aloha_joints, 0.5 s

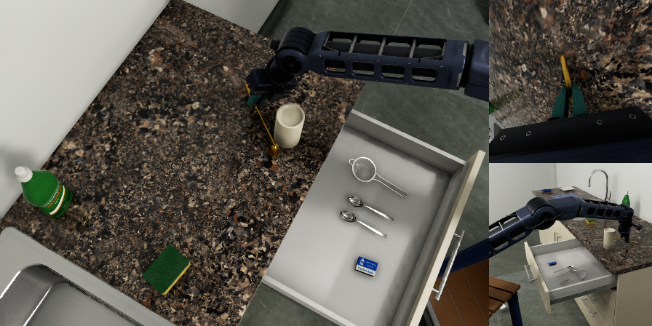R joints -48 64 11 42 1 53 -130, 770 794 183, 8 39 -92, 3 -92 -39, 9. Camera 197 982 1234, 36 -10 -93, -28 -96 0
[-0.845, 1.115, 0.189, 0.742, 0.011, 0.921, -2.262, 0.08]

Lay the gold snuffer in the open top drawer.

[-0.924, 1.017, 0.186, 0.798, 0.000, 0.954, -2.202, 0.00]
